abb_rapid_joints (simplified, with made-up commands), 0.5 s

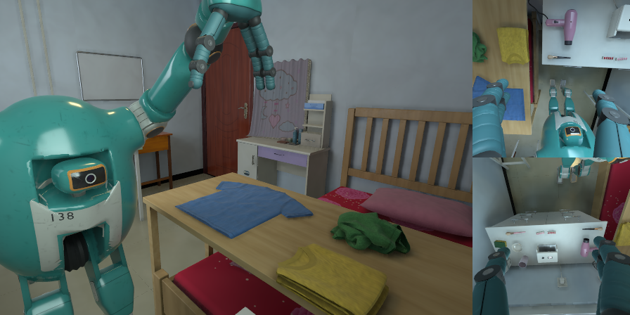R joints -13 147 70 74 133 -115 -51, 369 -253 1350, 12 0 -99, 0 100 0, 126, tips 0 -75 146, 12 74 147, -12 74 147. L joints 139 42 -91 42 -60 115 -57, 532 148 1292, 0 0 -100, 0 -100 0, 126, tips 0 75 145, 12 -74 147, -12 -74 147. Torso joints 463. Base. Camera 840 -150 1273, -69 68 -24, 70 72 1
T_ROB_R: MoveAbsJ [-13.3,146.6,69.7,73.6,133.4,-114.6,-51.5], v10, fine, tool0;
T_ROB_R: g_MoveTo 126.1;
T_ROB_R: Set_thumb [0.0,-74.9,145.6];
T_ROB_R: Set_index [11.5,73.6,146.7];
T_ROB_R: Set_middle [-11.5,73.6,146.7];
T_ROB_L: MoveAbsJ [138.7,42.3,-91.1,42.4,-60.4,115.1,-57.0], v10, fine, tool0;
T_ROB_L: g_MoveTo 126.1;
T_ROB_L: Set_thumb [0.0,75.1,145.4];
T_ROB_L: Set_index [11.5,-74.1,146.5];
T_ROB_L: Set_middle [-11.5,-74.1,146.5];
Set_torso [462.9];
Set_base [0.0,0.0,0.0];

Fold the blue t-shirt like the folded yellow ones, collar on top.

T_ROB_R: MoveAbsJ [-13.4,146.8,69.7,73.4,133.4,-114.6,-51.6], v80, fine, tool0;
T_ROB_L: MoveAbsJ [138.5,42.2,-91.1,42.1,-60.5,115.0,-57.2], v80, fine, tool0;
Set_base [7.8,-1.3,4.1];
